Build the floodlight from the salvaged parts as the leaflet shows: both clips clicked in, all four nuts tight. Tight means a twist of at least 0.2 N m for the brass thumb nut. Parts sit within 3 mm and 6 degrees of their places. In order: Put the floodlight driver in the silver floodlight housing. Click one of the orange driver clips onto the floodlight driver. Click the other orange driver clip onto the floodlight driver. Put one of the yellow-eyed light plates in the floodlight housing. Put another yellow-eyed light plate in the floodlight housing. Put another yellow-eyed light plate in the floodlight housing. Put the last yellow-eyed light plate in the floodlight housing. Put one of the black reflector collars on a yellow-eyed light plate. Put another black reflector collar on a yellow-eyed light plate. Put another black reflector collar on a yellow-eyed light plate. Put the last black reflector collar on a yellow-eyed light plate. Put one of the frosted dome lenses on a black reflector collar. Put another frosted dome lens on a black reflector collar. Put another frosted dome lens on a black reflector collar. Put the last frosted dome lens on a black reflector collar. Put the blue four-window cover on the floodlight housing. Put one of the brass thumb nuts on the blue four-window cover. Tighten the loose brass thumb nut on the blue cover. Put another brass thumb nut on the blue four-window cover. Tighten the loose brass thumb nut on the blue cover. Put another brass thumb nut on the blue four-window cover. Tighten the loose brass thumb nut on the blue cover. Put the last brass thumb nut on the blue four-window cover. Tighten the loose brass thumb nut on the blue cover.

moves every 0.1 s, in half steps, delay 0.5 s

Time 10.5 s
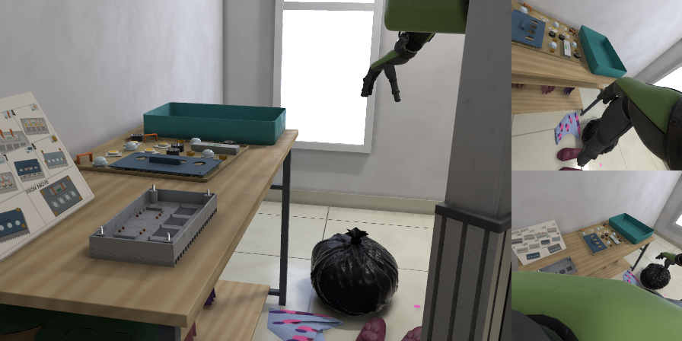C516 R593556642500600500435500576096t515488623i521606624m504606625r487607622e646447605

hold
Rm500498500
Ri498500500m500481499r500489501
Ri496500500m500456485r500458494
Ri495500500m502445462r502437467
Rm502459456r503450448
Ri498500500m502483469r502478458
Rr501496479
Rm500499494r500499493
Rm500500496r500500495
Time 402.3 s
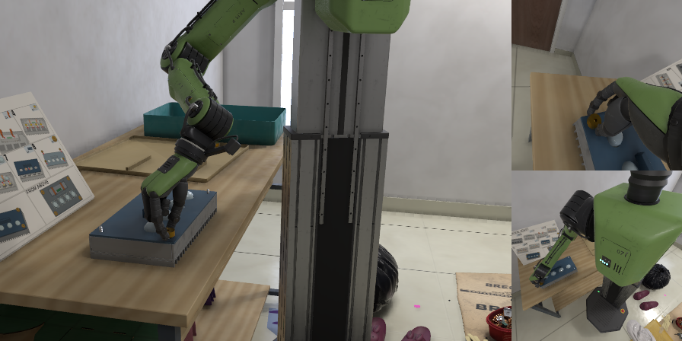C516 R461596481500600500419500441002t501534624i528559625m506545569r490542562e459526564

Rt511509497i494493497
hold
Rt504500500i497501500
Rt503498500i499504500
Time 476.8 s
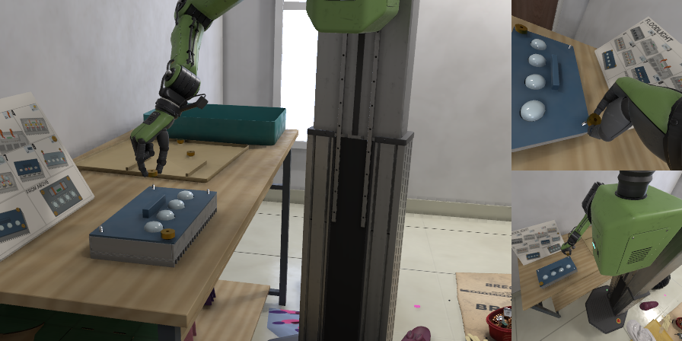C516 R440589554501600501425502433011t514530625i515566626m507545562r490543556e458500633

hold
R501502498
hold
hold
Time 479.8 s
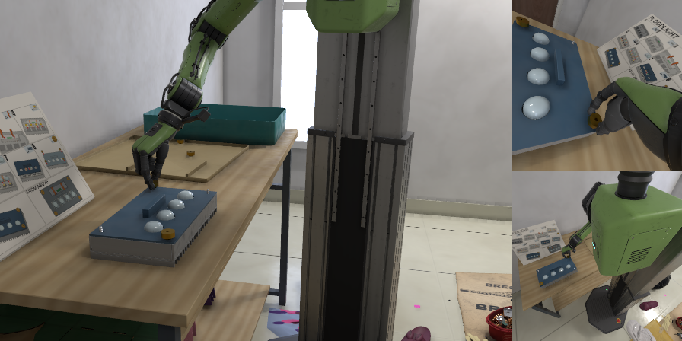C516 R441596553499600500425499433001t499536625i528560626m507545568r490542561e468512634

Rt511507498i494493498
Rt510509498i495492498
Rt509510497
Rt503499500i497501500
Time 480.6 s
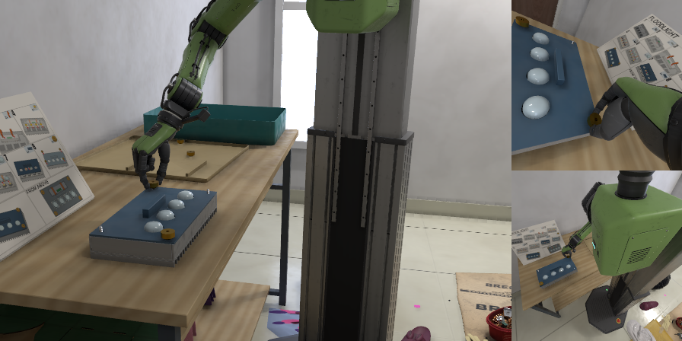C516 R440596553499600500425499433010t512530625i516566626m507545569r490542562e468512634

Rt485506500i514494500
Rt487508499i512492499
Rt495509499i505492499
Rt504510499i498491498
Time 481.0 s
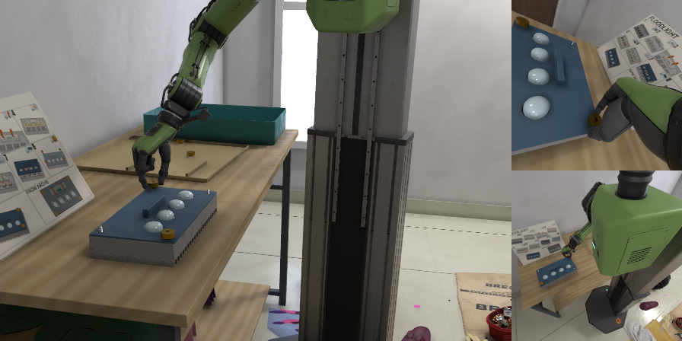C516 R441596553499600500425499433016t513526625i516571626m507545569r490542562e468512634

Rt508511500i494490498
Rt510506500
Ri496494499
Rt510505500i496494498
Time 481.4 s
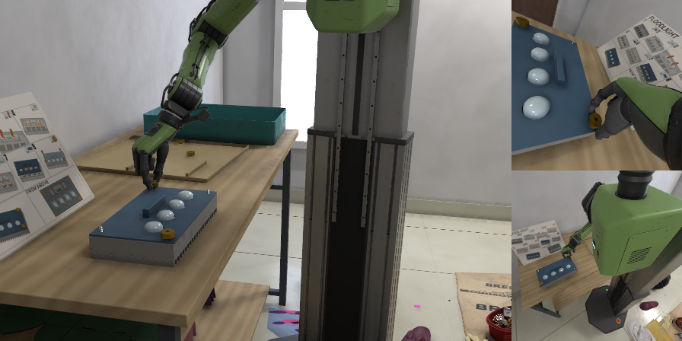C516 R441596553499600500425499433006t497533624i531563625m507545569r490542562e468512634

Rt510506499i495494498
Rt510506498i494494497
Rt511507498i493494497
Rt511507497i493493497
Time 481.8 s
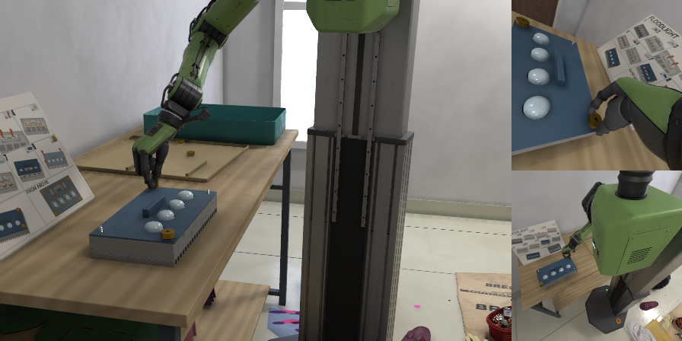C516 R441596553499600500425499433002t501535625i528561626m507545569r490542562e468512634

Rt510509497i494492497
Rt509510497
Rt503500500i497501500
Rt502497500i499503500
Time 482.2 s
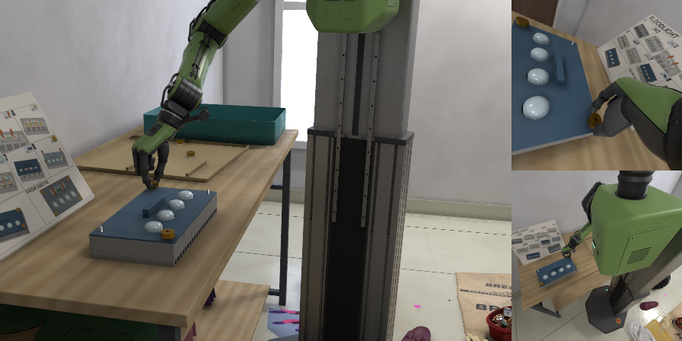C516 R441596553499600500425499433007t506532625i523564626m507545569r490542562e468512634

Rt501496500i500505500
Rt498497500i502503500
Rt492500500i508501500
Rt486504500i512496500
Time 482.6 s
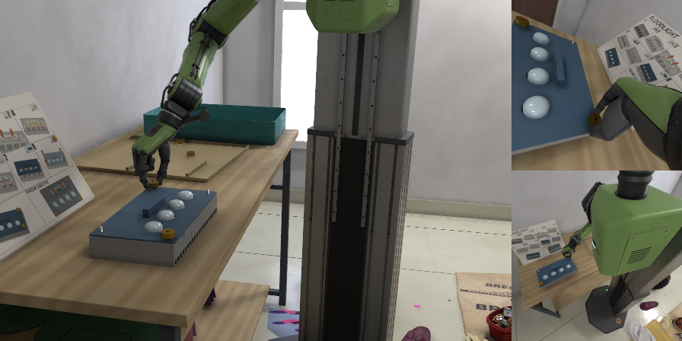C516 R440596553499600500425499433011t513529625i516566626m507545569r490542562e468512634

Rt486508499i513493500
Rt492508499i508492500
Rt500509499i501491499
Rt506510500i495490498
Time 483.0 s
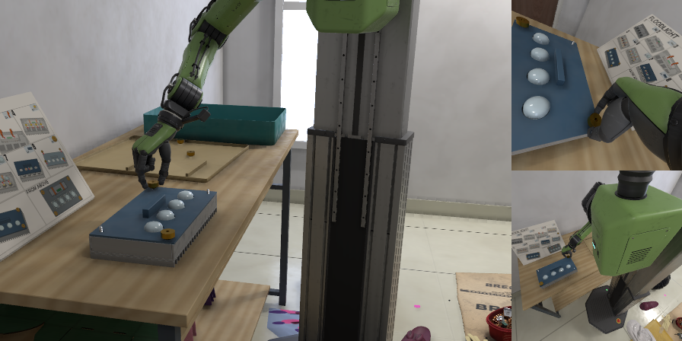C516 R441596553499600500425499433017t510526625i518570626m507545569r490542562e468512634

Rt508510500i494490498
Rt509506500i496493498
Ri496494498
Rt510505499i495494497
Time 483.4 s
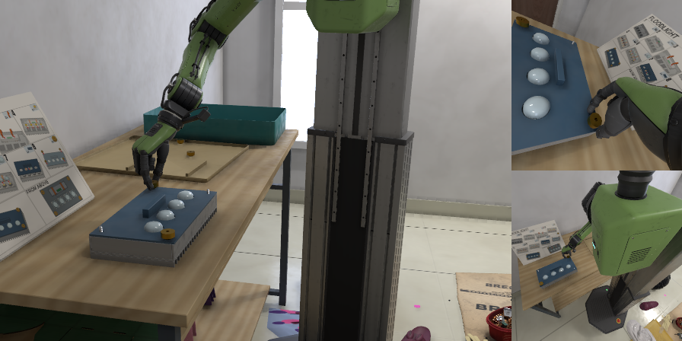C516 R441596553499600500425499433003t498535624i531561626m507545569r490542562e468512634

Rt511505499i494494498
Rt511506498i493494497
Rt512507498i494493497
Rt511508498i494492497
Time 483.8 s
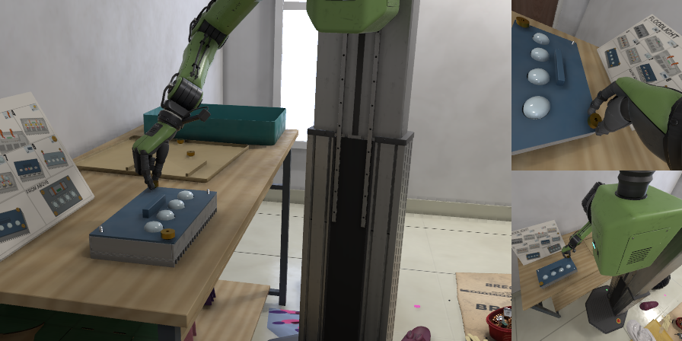C516 R441596553499600500425499433002t501536625i528561626m507545569r490542562e468512634

Rt510509497i495491497
Ri497491498
Rt503498500i498502500
Rt501496500i500504500
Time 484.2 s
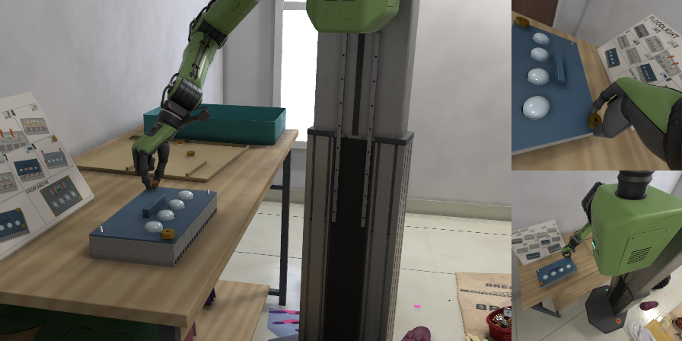C516 R441596553499600500425499433008t507531625i521565626m507545569r490542562e468512634

Rt499496500i501504500
Rt494498500i505502500
Rt488502500i511498500
Rt485507500i514494500
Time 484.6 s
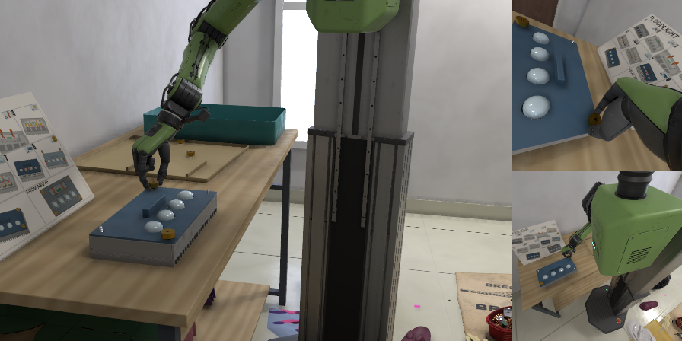C516 R440596553499600500425499433011t513529625i515567626m507545569r490542562e468512634

Rt489509499i511492499
Rt497509499i504492499
Rt505510500i497491499
Rt509510500i494490498
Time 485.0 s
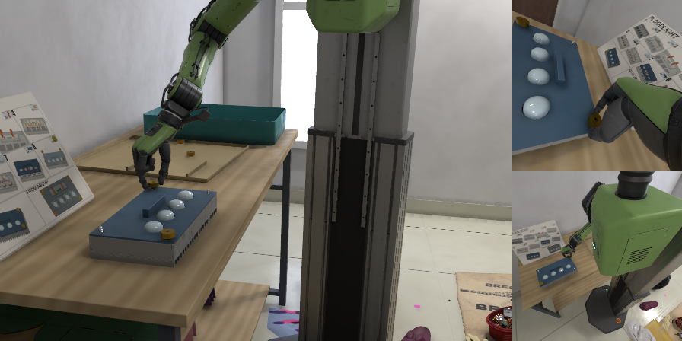C516 R441596553499600500425499433016t507526625i521570626m507545569r490542562e468512634

Rt509506500i495493498
Rt509506500
Rt509505499i495494498
Rt510505499i494494498
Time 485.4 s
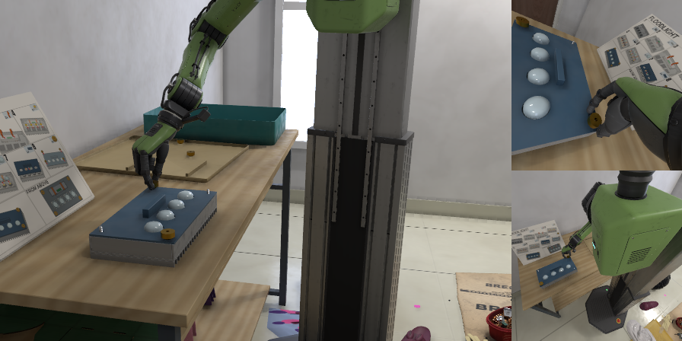C516 R441596553499600500425499433001t499536624i530560625m507545569r490542562e468512634

Rt511505498i493494497
Rt511506498i493494497
Rt512508498i494493497
Rt510509498i495492498
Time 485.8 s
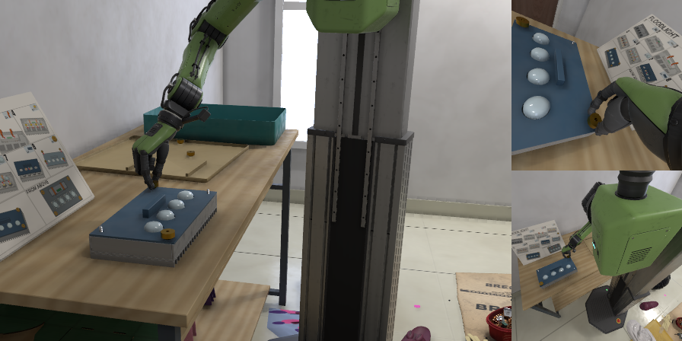C516 R441596553499600500425499433002t501535625i527561626m507545569r490542562e468512634

Rt509510497i497491498
Rt503499500i497501500
Rt501496500i499503500
Rt500496500i500504500
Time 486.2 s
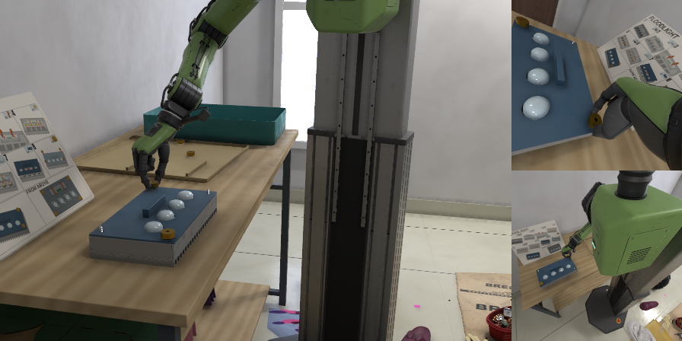C516 R441596553499600500425499433009t508530625i519565626m507545569r490542562e468512634

Rt497497500i504503500
Rt491501500i509500500
Rt486505500i513495500
Rt486508499i512492500
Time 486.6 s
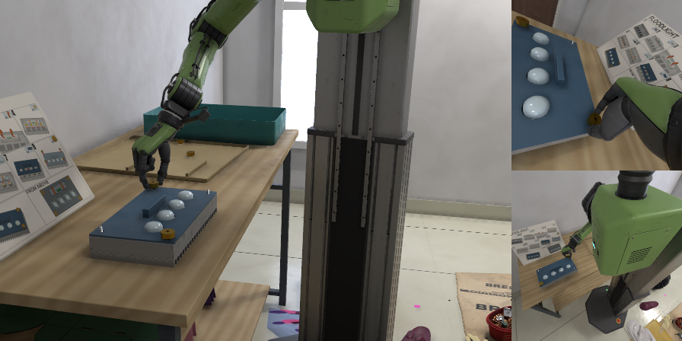C516 R441596553499600500425499433013t513528625i515568626m507545569r490542562e468512634

Rt493509499i506492499
Rt502510499i500492498
Rt508510500i495490498
Rt509509499i495491498
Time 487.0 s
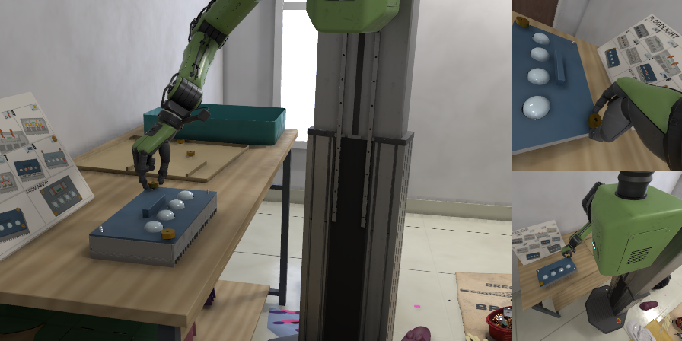C516 R441596553499600500425499433014t504527625i524569626m507545569r490542562e468512634

Rt509505500i495493498
Ri495494498
Rt510505500i495494498
Rt511505499i494494498
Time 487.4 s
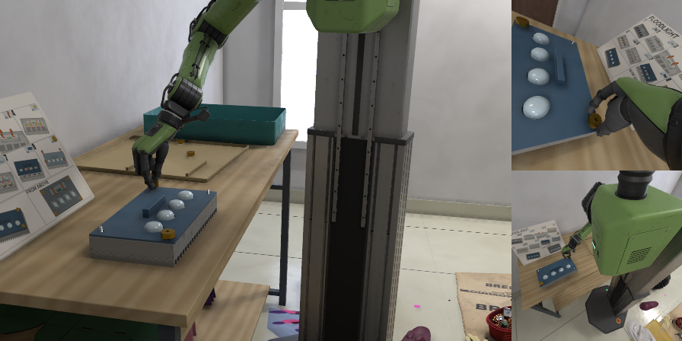C516 R441596553499600500425499433001t499537625i529560625m507545569r490542562e468512634

Rt512506498i494494497
Rt512507498i493493497
Rt511508497i494492497
Rt510509497
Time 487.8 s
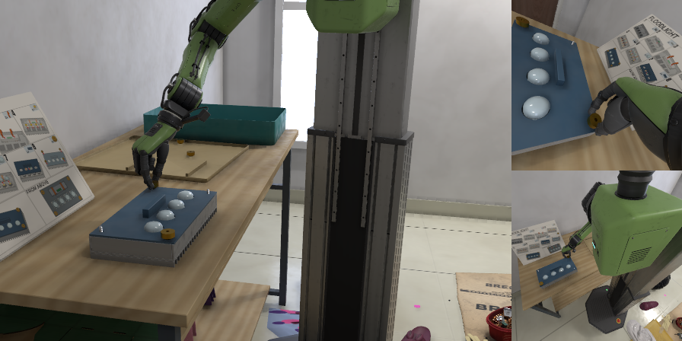C516 R441596553499600500425499433003t501535625i526561626m507545569r490542562e468512634

Ri498491498
Rt502498500i498502500
Rt501495500i499505500
Rt499496500i502504500
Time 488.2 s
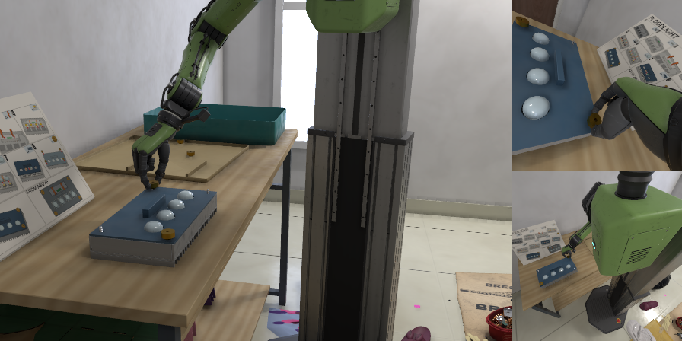C516 R440596553499600500425499433010t509530625i518566626m507545569r490542562e468512634

Rt493499500i507502500
Rt487504500i512497500
Rt485507500i513493500
Rt490508499i509492499
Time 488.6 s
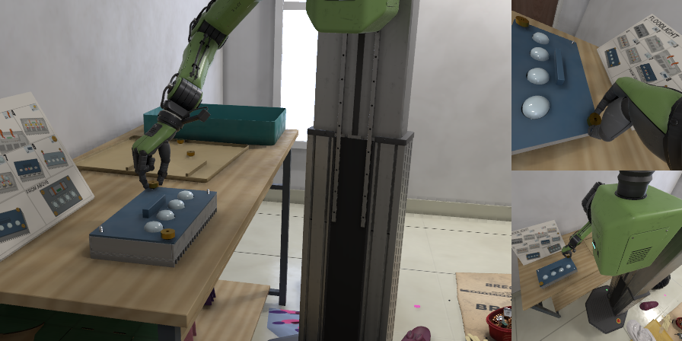C516 R441596553499600500425499433014t513528625i515568626m507545569r490542562e468512634

Rt498509499i502492499
Rt506510500i497491499
Rt509510500i494490498
Rt509506500i495493498
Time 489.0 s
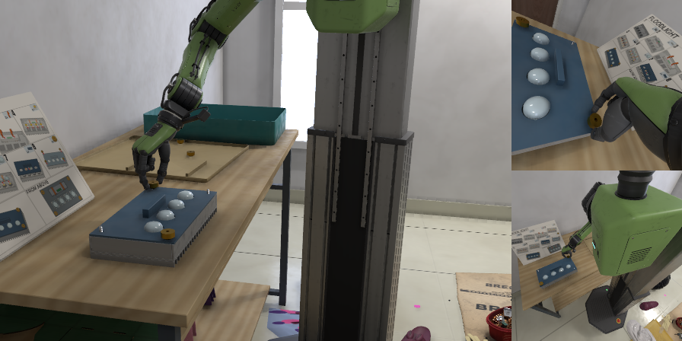C516 R441596553499600500425499433012t501529625i527567626m507545569r490542562e468512634

Rt509505500
Rt510505499i496494497
Rt510505499i494494498
Rt511506498i493494497
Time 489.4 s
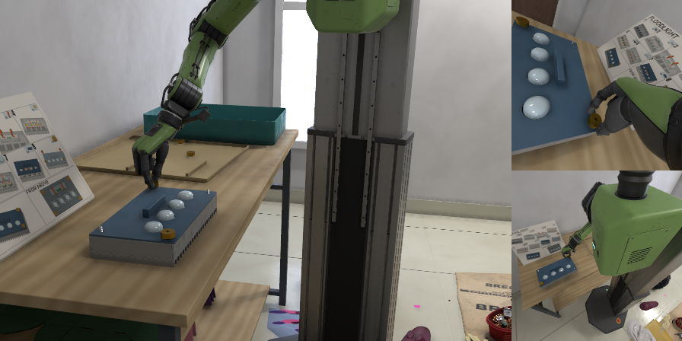C516 R441596553499600500425499433001t499536625i529560626m507545569r490542562e468512634

Rt511507498i493494497
Rt511508498i494492497
Rt511509498i496491498
Rt509510497
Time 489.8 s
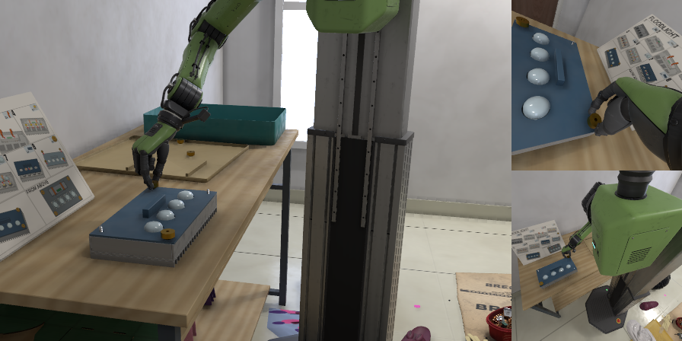C516 R441596553499600500425499433005t502534625i526562626m507545569r490542562e468512634

Rt503499499i498501500
Rt501496499i499504499
Rt500495500
Rt496498500i504503500
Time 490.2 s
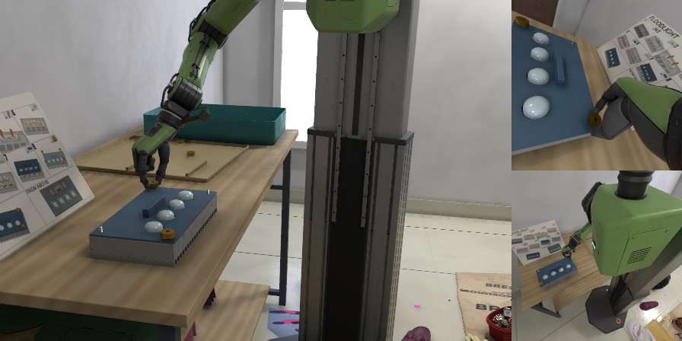C516 R441596553499600500425499433010t511530625i517566626m507545569r490542562e468512634

Rt489501500i510499500
Rt485506500i514494500
R500502500t487508500i512492500
Rt495509500i505492500
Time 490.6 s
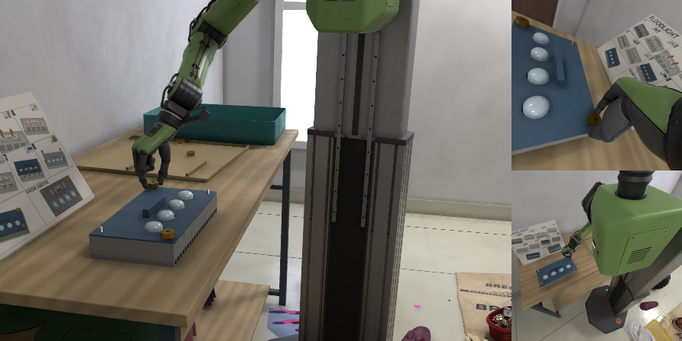C516 R441596553499600500425499433015t513527624i515569625m507545569r490542562e468512634

Rt504510500i498491499
Rt509511500i494490498
Rt510507500
Rt509506500i496494498
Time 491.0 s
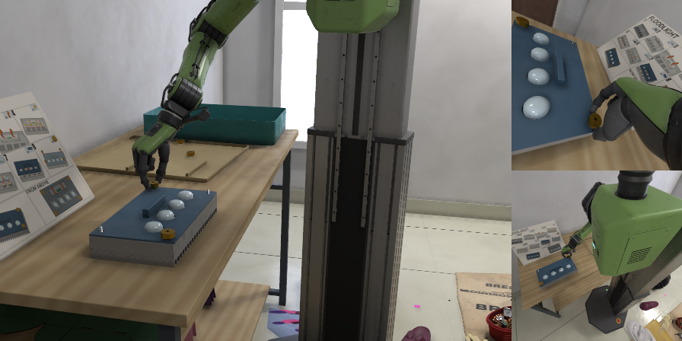C516 R441596553499600500425499433010t498530625i529565626m507545569r490542562e468512634

Ri496494498
Rt510505499i495494498
Rt511505498i494494497
Rt511506498i493494497
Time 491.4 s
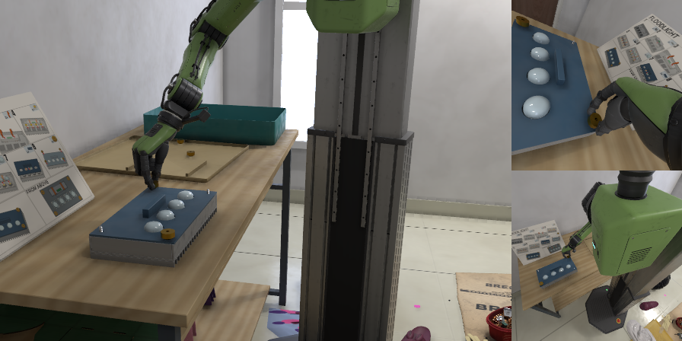C516 R441596553499600500425499433001t500536625i528560626m507545569r490542562e469512634

Rt511507497i493493497
Rt511509497i494492497
Rt510510497
Rt504500500i497500500
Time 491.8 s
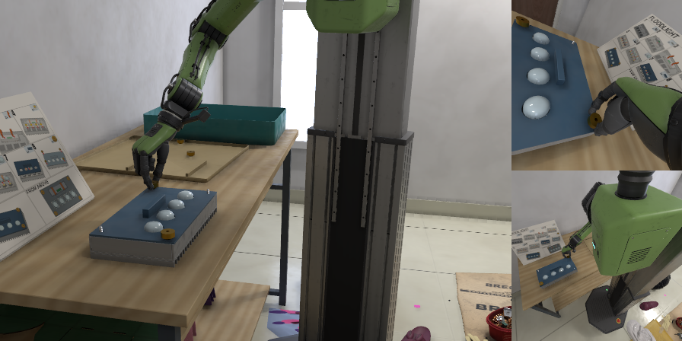C516 R441596553499600500425499433005t503533625i525563626m507545569r490542562e469512634

Rt502498500i499503500
Rt500496500i499505500
Rt498497500i502503500
Rt492500500i508500500
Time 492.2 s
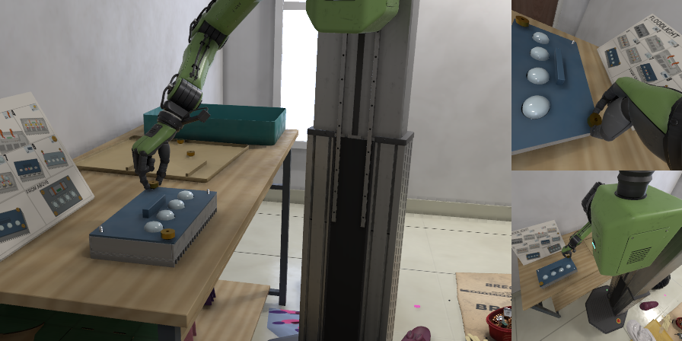C516 R440596553499600500425499433011t512530625i516566626m507545569r490542562e469512634

Rt487504500i513496500
Rt486508500i513493500
Rt492508499i508492499
Rt500509499i501491499
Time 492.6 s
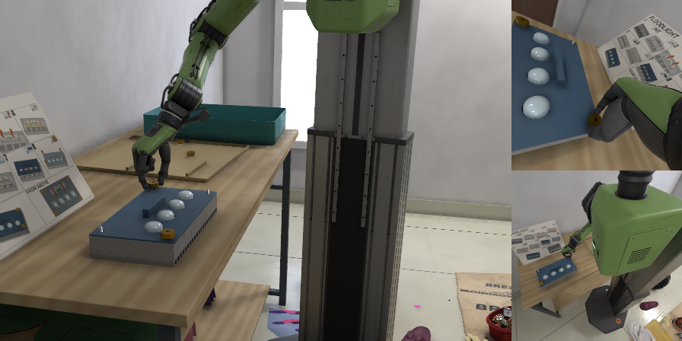C516 R441596553499600500425499433016t513526625i515570626m507545569r490542562e469512634

Rt507510499i496490498
Rt509510500i494490498
Rt509506500i495494498
Rt509505500i495494498
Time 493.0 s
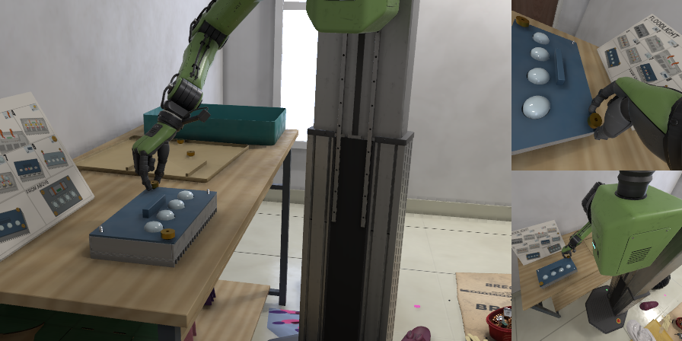C516 R441596553499600500425499433007t497532625i531564626m507545569r490542562e469512634

Rt510505499i495495498
Rt510505499i494494498
Rt511506498i494494497
Rt512507498i494493497
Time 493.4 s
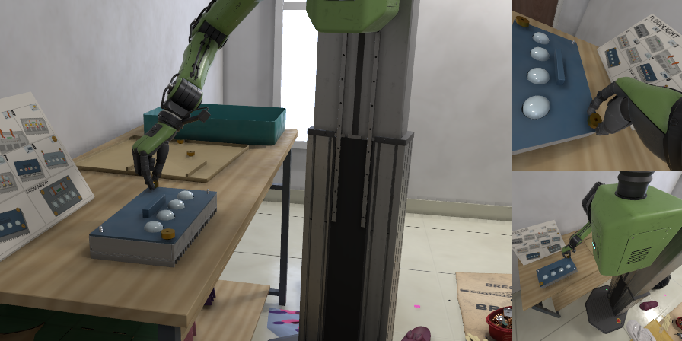C516 R441596553499600500425499433001t500536625i528560626m507545569r490542562e468512634

Rt511508497i494493497
Rt510509497i495492497
Rt509510498i497491498
Rt503499500i498501500
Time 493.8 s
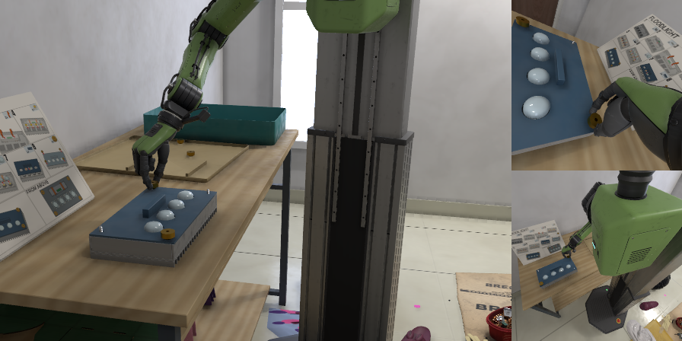C516 R441596553499600500425499433007t504532625i523563626m507545569r490542562e468512634

Rt501496500i499504500
Rt499496500i501504500
Rt495498500i506502500
Rt488502500i511498500
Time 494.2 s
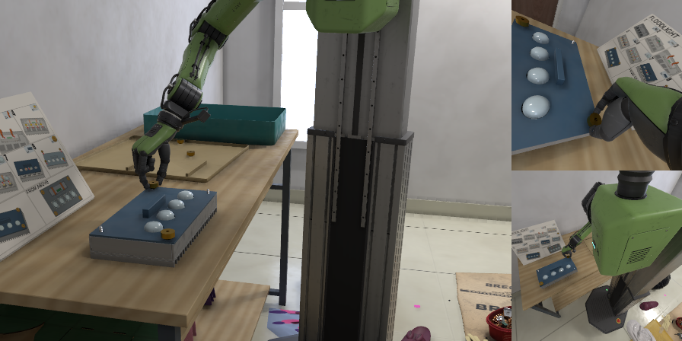C516 R440596553499600500425499433011t513530625i516566626m507545569r490542562e469512634

Rt485507500i514494500
Rt489509499i511492499
Rt497509499i504492499
Rt505510500i497491499
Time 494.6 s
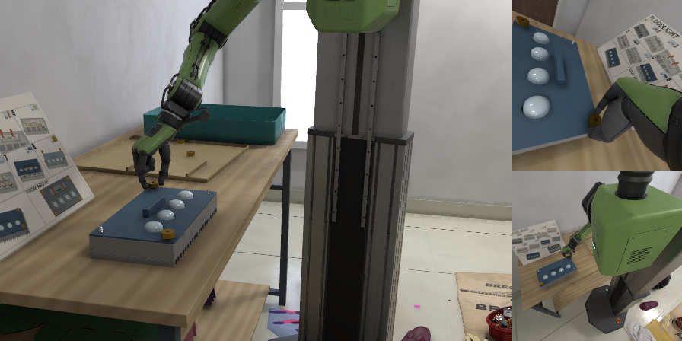C516 R441596553499600500425499433016t512526625i517570626m507545569r490542562e469512634

Rt508510500i494490498
Rt509506500i495493498
hold
Rt509505499i495494498
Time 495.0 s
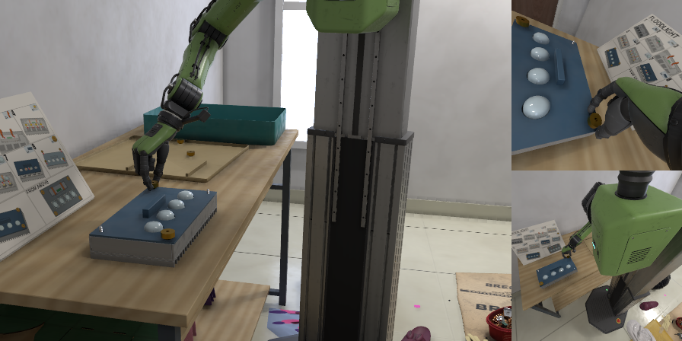C516 R441596553499600500425499433004t498534624i531562625m507545569r490542562e469512634

Rt510505499i494495498
Rt511505499i493495498
Rt512506498i494494497
Rt511508497i494493497
